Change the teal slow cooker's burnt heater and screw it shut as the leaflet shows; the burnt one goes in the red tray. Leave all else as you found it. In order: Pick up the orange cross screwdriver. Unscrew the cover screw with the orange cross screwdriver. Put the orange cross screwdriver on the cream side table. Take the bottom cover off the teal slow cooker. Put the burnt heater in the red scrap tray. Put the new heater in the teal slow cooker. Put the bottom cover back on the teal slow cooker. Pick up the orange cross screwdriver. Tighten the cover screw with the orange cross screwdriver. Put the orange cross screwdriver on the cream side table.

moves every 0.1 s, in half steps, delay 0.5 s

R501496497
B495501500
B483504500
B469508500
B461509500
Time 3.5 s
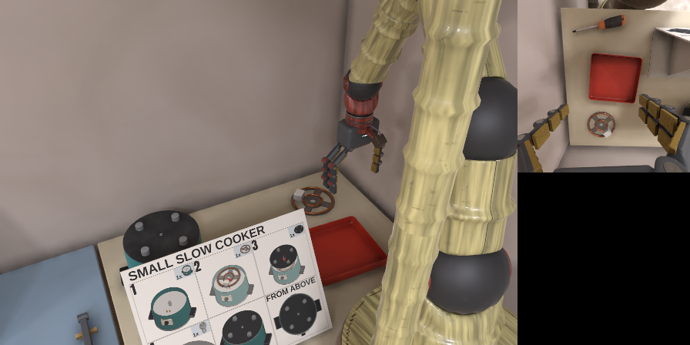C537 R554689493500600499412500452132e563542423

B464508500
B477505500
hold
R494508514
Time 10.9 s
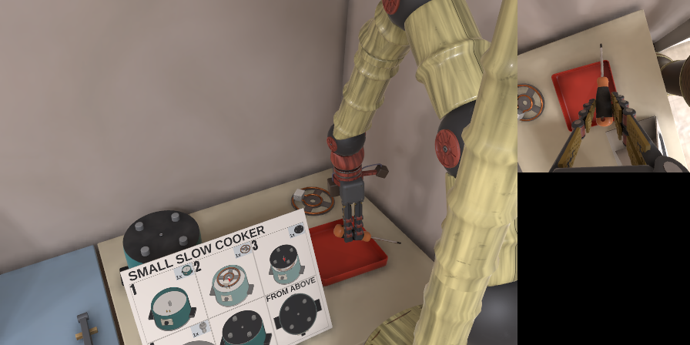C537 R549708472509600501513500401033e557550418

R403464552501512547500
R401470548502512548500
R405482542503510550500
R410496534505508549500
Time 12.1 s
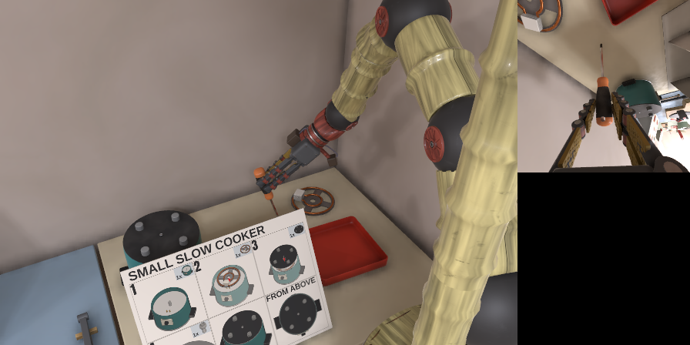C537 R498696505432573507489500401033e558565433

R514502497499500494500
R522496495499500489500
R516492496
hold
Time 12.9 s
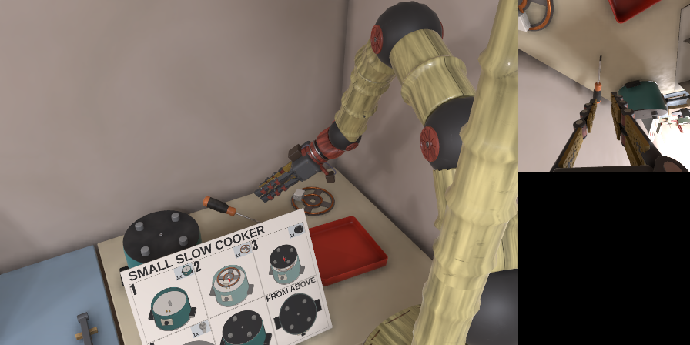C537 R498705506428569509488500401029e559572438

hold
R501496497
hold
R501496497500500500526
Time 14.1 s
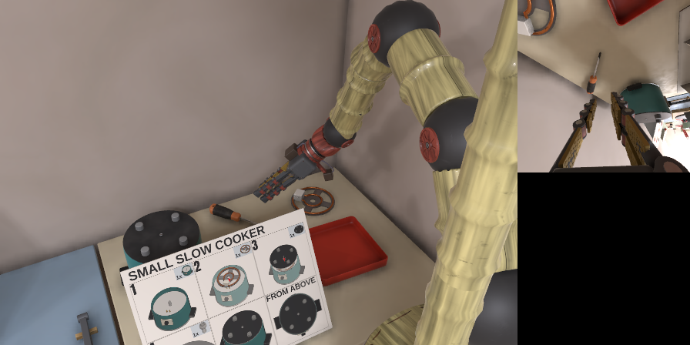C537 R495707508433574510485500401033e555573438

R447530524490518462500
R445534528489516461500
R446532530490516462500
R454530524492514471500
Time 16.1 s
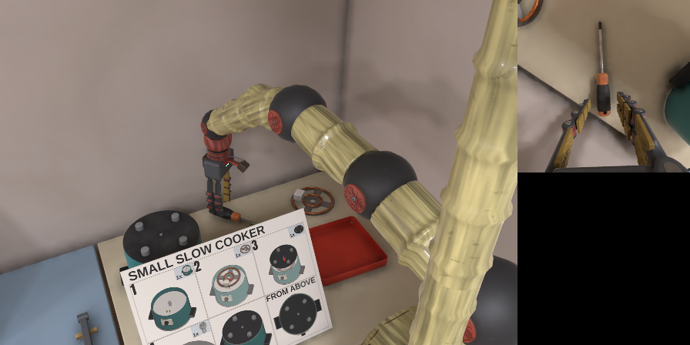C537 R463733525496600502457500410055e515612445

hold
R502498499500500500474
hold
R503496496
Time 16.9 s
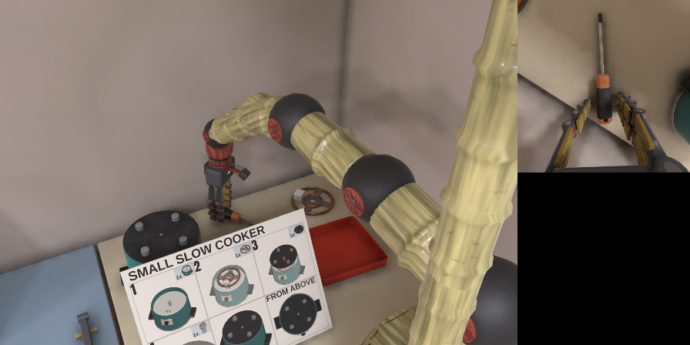C537 R463739525496600502457500410055e515616446

hold
R504490498500498504500
R503462496506492517496
R503428496511484530500
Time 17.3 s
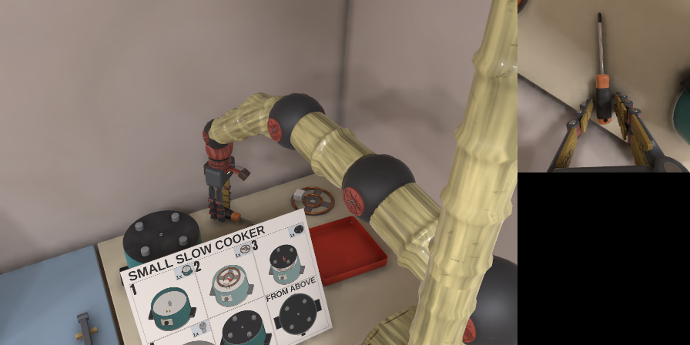C537 R463739525496600502457500410041e515616445

R504408494515482537500
R507418492512482541500
R506436495511482539500
R504448498508484538500
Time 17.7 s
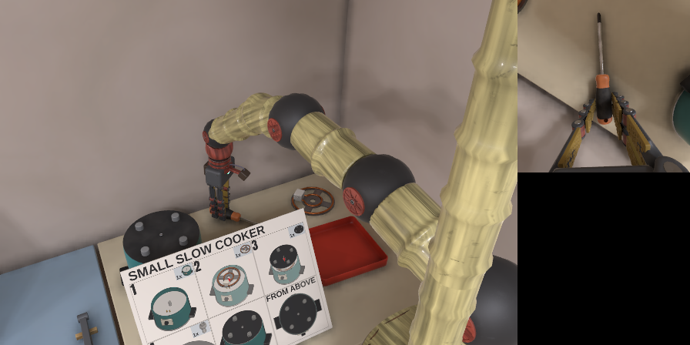C537 R463738525495600502457500409033e515615445

R504454498507484537500
R504454498508484538500
R504450496509482545500
R504450496508480552500
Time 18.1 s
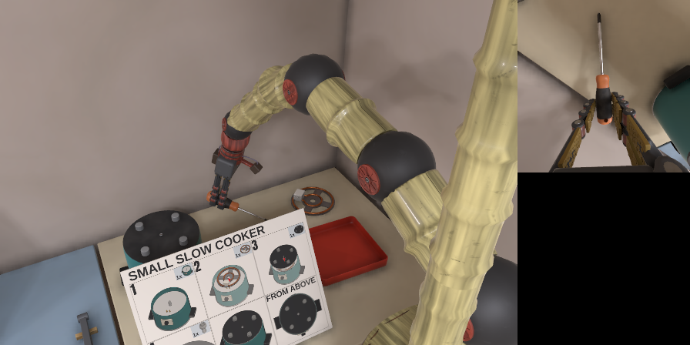C537 R463724524471595510468500405033e524593443

R503452496506476560500
R502456499505472567500
R502466499502472571500
R502476499499472572500
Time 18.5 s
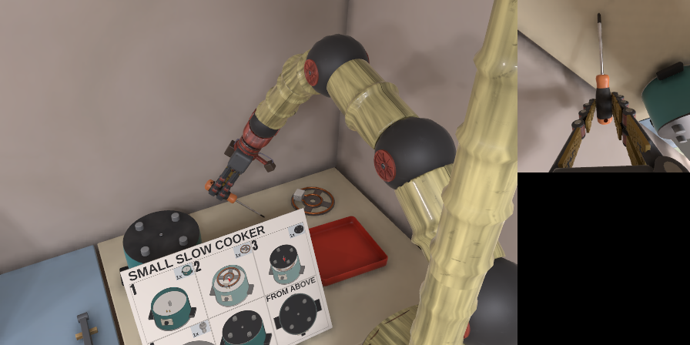C537 R464715523447584512478500402033e533586443

R503492496498478557500
R504510496
R502514495501498511500
R502510495
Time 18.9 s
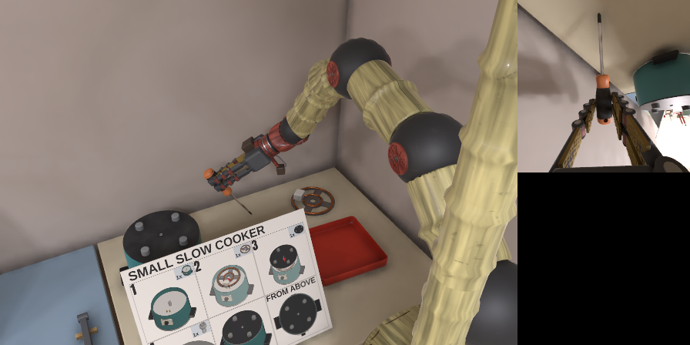C537 R464706523418557505494500400033e543592448

R512510496501500493500
R527506500501500479500
R537502502502500463500
R535502498503500453500
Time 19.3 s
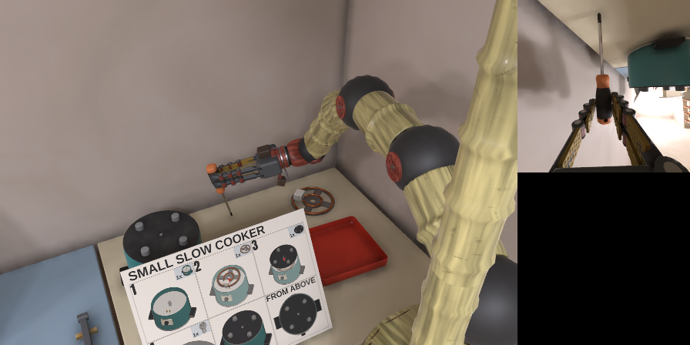C537 R464705523403524492508500400033e549613456

R528502497502500447500
R520502495502500443500
R513500495504500442500
R507500496507500443500
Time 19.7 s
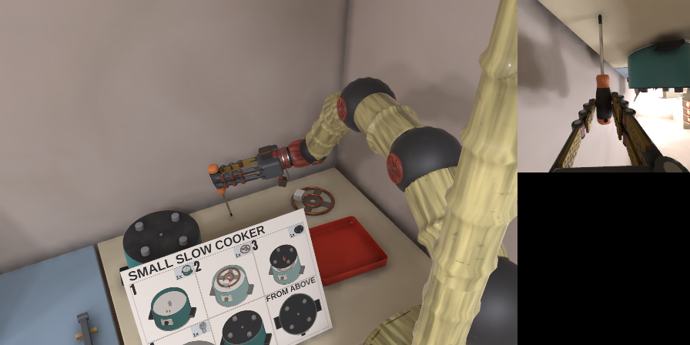C537 R466705523404527493508501400033e550612456

R503500496506500445500
R500500496504500451500
R498502496505500453500
R497502495505500453500
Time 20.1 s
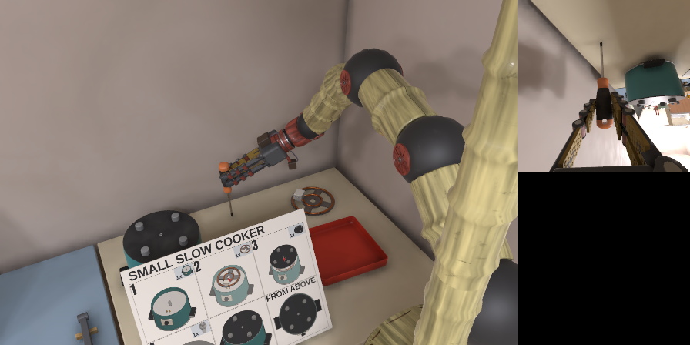C537 R472704524418557493508500400032e548595451

R496502496503500453500
R496504496504500455500
R497504495504502460500
R499506494504502464500
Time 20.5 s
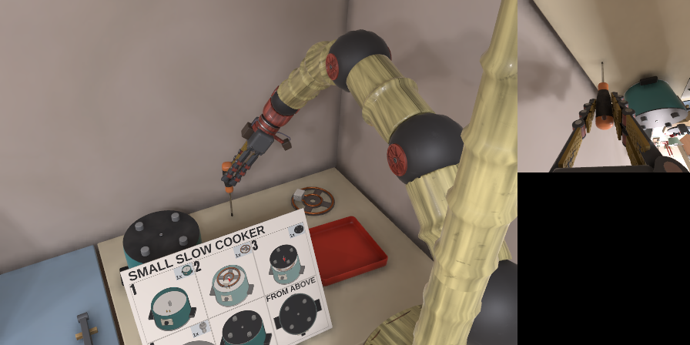C537 R472704524445583496508500400032e540586445

R502506495503500474500
hold
R504506496
R504506496499500498500
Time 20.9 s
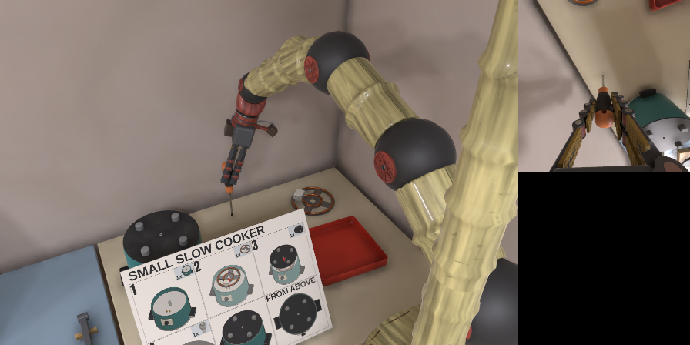C537 R471703524473596498509500400032e530586442

hold
hold
R505506497
R511504499
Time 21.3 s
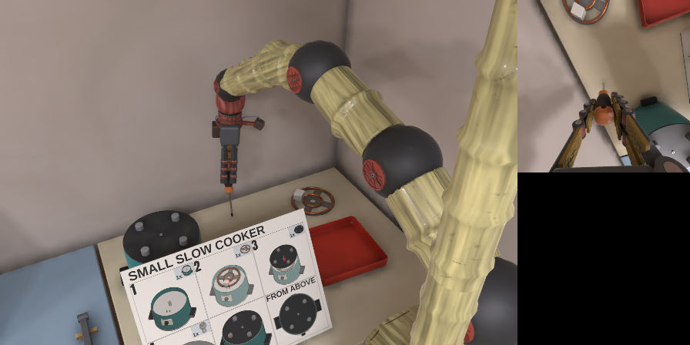C537 R470703524491600500508501400032e524588440

R516504501
R517502503
R514502502
hold
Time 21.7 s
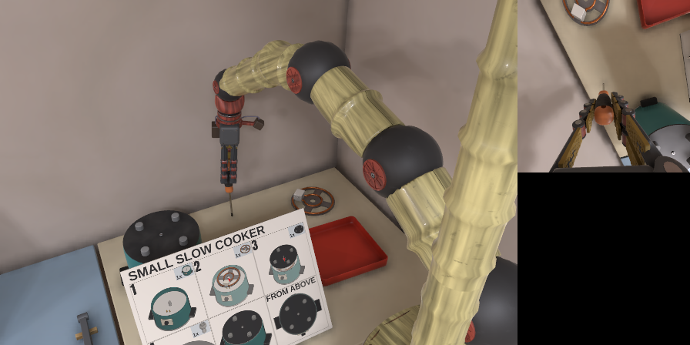C537 R470703524491600500508501400031e524589440

hold
hold
R496464488500508500490
R488426477500518500490
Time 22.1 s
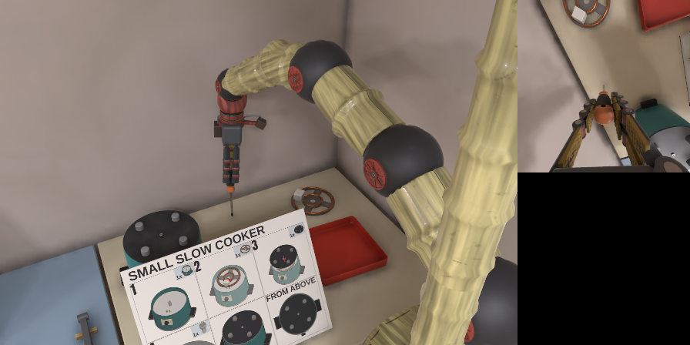C537 R472703524491600499509500400032e525588441

R474392457502530499490
R463392436501538497500
R452402423498546496500
R446412420496550497500
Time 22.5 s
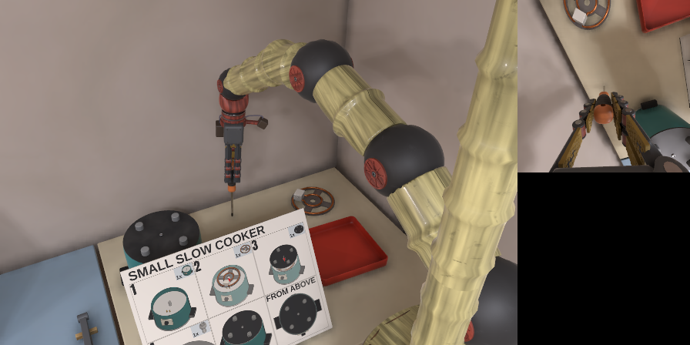C537 R473703525491600499508500400031e525588441

R442420417497552499500
R441422415499554498500
R439426410497556499500
R438432408496556497500
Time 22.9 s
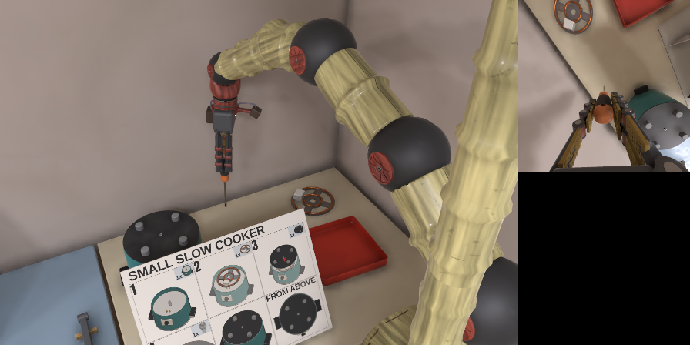C537 R468687517492600502490501401031e524575432

R436442405496552497500
R434454406497548499500
R440476412497542499500
R449496422497534499500
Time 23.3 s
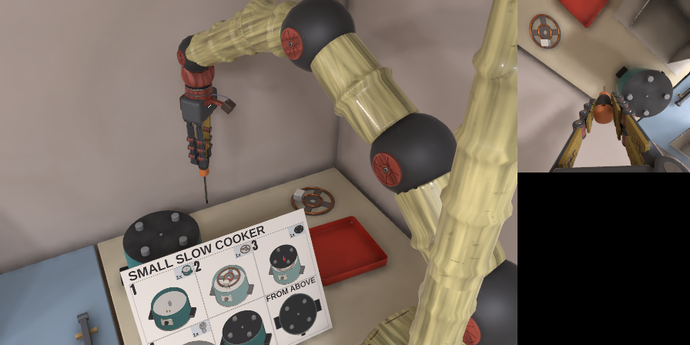C537 R456671501495600504455501411031e521563420

R467522447498524501500
R482534473498516501500
R497526490498510501500
hold
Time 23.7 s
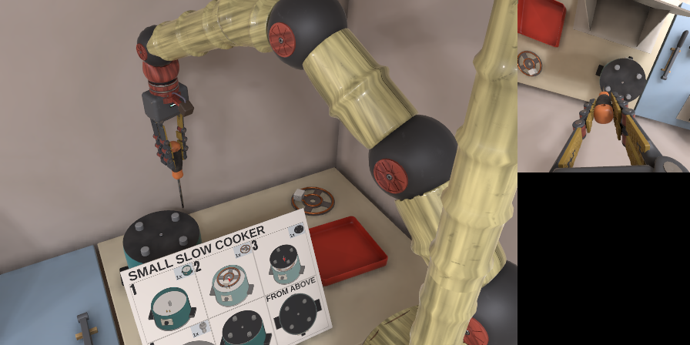C537 R442659482498600504425502433031e516558408

hold
hold
hold
hold
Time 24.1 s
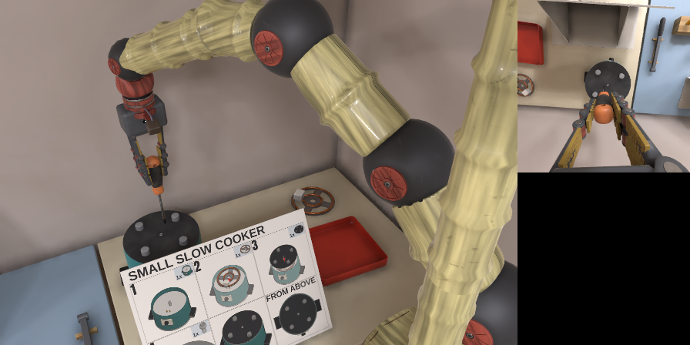C537 R433662471500600504414502449031e511559404

R503498501
R504496503
hold
hold
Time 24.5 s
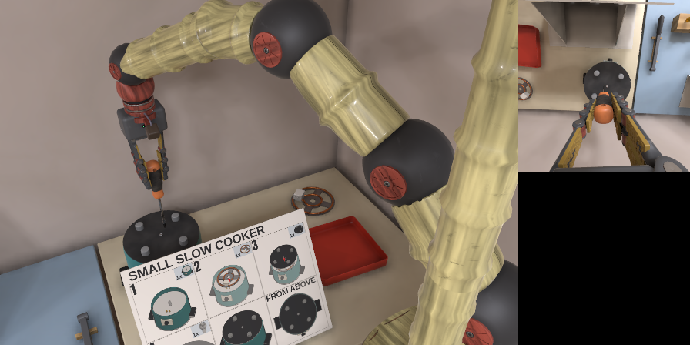C537 R433664470500600503413501451031e511559404

R504496498
hold
R501496497500522500500
R496496497501562502500
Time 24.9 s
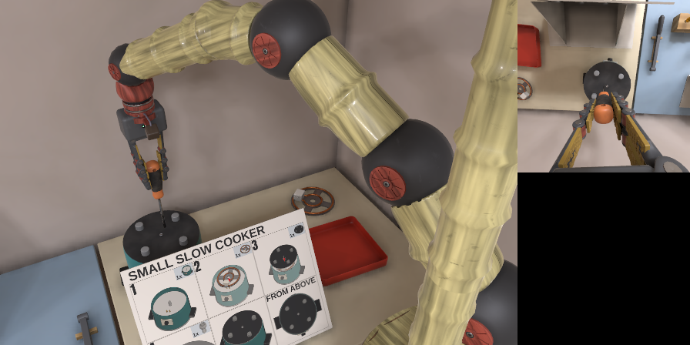C537 R433664471500600503413501450031e510559404

R493498499501592502500
R493498499498604501500
R493500499498606501500
R494500501500606500500
R496500500501606502500
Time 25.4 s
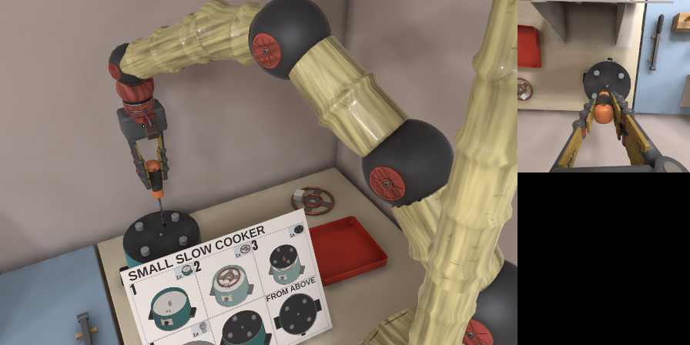C537 R433664471500600503411501455031e510559404

R497500499501606502500
R499502498501606502500
R498504501500606500500
R500506500498606501500
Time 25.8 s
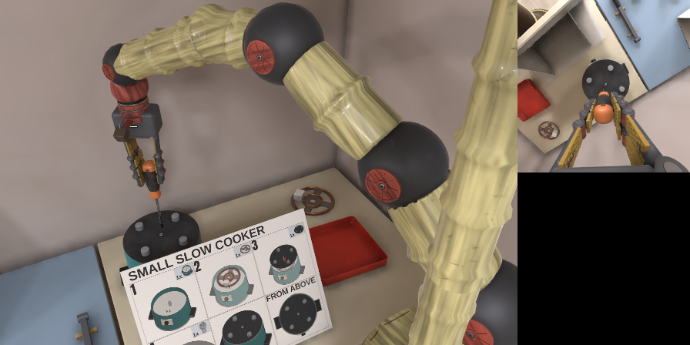C537 R431664471502600502402501522031e508562405

R501506502498606501500
R503504501501582502500
R504498500501542502500
R505496497500512500500
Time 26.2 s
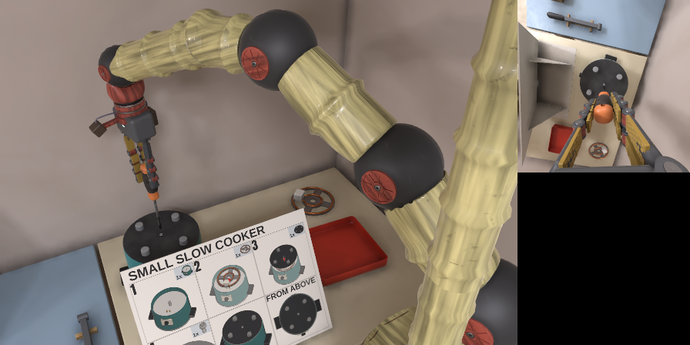C537 R429666471503600501444501583031e506564406

R504494498500502500500
hold
hold
R504510498
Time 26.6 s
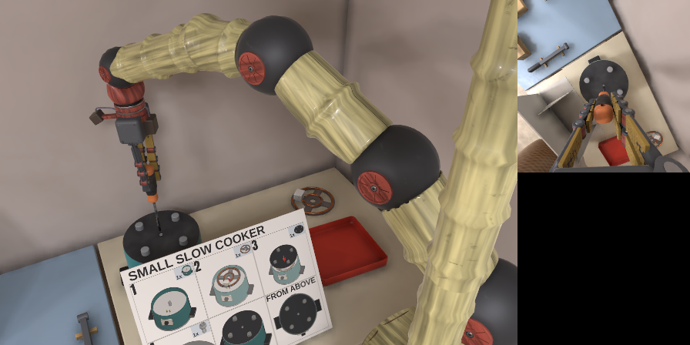C537 R429668472503600498510501599031e505567408

R503520496500492500500
R504518496502454499500
R503502496502412499500
R505502497502388499500
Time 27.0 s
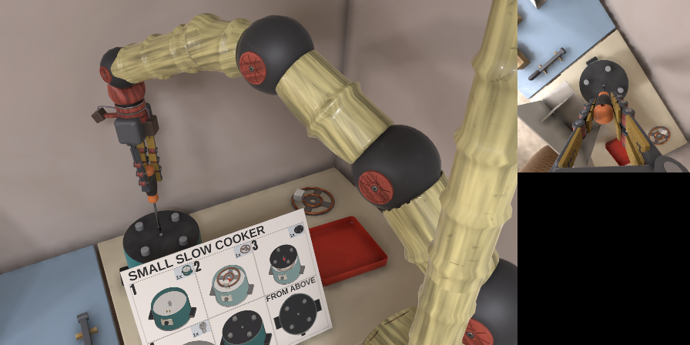C537 R429667472503600498516501599031e505566408

R504502500500382500500
R504500500500380500500
R506500499500380500500
R506500499503382501500
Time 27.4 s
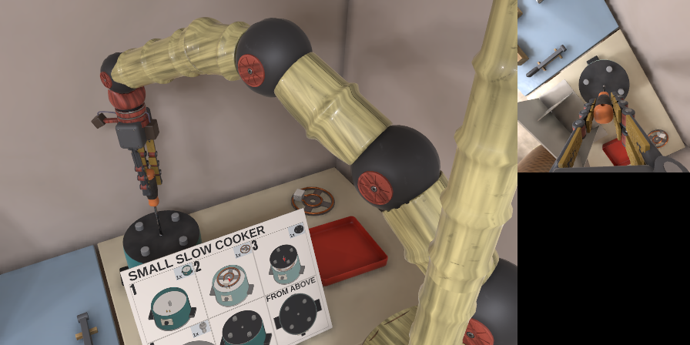C537 R429670471503600499504501600031e505567408

R506500499503382501500
R504500500503382501500
R504500500503382501500
R505500502503382501500
